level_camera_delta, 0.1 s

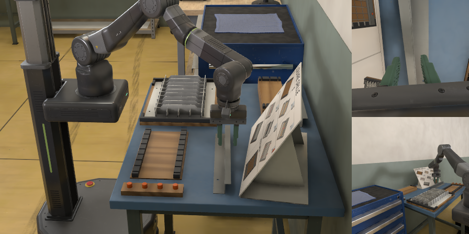R 143 790 1375, 0 100 0, -100 0 9, 36. Base. Camera 853, -1 45 89, 100 3 0

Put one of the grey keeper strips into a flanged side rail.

R500503500 B500500500
